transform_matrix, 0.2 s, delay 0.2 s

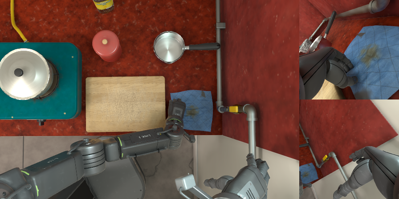R 513 54 1197, 0 0 -100, 100 0 0, 81, tips 13 -10 103, 18 89 104, 3 90 105, -11 90 102, -24 88 86. L 539 177 648, 1 2 -100, -70 -71 -2, 21, tips 12 -21 104, 17 -55 105, 3 -54 105, -11 -51 102, -23 -54 92. Camera 424 236 1700, 3 3 -100, 88 -47 1
right matrix: 0.000 1.000 -0.002 0.513 1.000 0.000 -0.001 0.054 -0.001 -0.002 -1.000 1.197; gripper: 0.081; thumb: 0.013 -0.010 0.103; index: 0.018 0.089 0.104; middle: 0.003 0.090 0.105; ring: -0.011 0.090 0.102; little: -0.024 0.088 0.086
left matrix: 0.711 -0.703 0.007 0.539 -0.703 -0.711 0.015 0.177 -0.006 -0.016 -1.000 0.648; gripper: 0.021; thumb: 0.012 -0.021 0.104; index: 0.017 -0.055 0.105; middle: 0.003 -0.054 0.105; ring: -0.011 -0.051 0.102; little: -0.023 -0.054 0.092

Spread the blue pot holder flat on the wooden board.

right matrix: -0.001 1.000 -0.002 0.514 1.000 0.001 -0.001 0.054 -0.001 -0.002 -1.000 1.197
left matrix: 0.712 -0.702 0.005 0.538 -0.702 -0.712 0.016 0.177 -0.008 -0.015 -1.000 0.646; gripper: 0.007; thumb: 0.012 -0.029 0.104; index: 0.017 -0.047 0.105; middle: 0.003 -0.047 0.105; ring: -0.011 -0.041 0.103; little: -0.023 -0.044 0.092
